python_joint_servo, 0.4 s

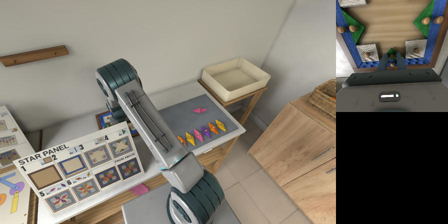R joints -17 54 -5 95 8 31 5, 590 127 31, 0 1 -100, 3 -100 -1, 24. Torso joints 569. Base. Camera -5 117 798, 60 -28 -75, -43 -90 0
arm.servo_j([-0.293, 0.942, -0.085, 1.653, 0.147, 0.546, 0.084])
arm.gripper.move(0.024)
torso.move(0.569)
base.move(0.000, 0.000, 0.000)

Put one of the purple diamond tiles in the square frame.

arm.servo_j([-0.263, 0.850, -0.084, 1.751, 0.138, 0.540, 0.054])
